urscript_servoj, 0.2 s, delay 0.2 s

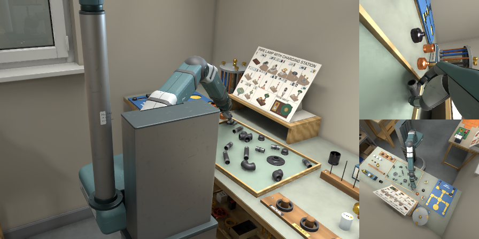R joints 58 63 68 0 -50, 454 -658 28, -20 -54 -82, 94 -35 0, 13, tips 15 27 124, 16 66 126, 6 44 74. Torso joints 664. Base. Camera -770 369 743, 79 -46 -41, -49 -87 3
servoj([1.0104, 1.0916, 1.1907, -0.0013, -0.8675])
rq_move(221)
set_thumb([0.015, 0.027, 0.124])
set_index([0.016, 0.066, 0.126])
set_middle([0.006, 0.044, 0.074])
set_torso([0.664])
set_base([0.000, 0.000, 0.0000])

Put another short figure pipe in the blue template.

rq_move(238)
set_thumb([0.015, 0.030, 0.124])
set_index([0.016, 0.061, 0.126])
set_middle([0.006, 0.044, 0.073])
set_base([0.000, 0.000, -0.0001])
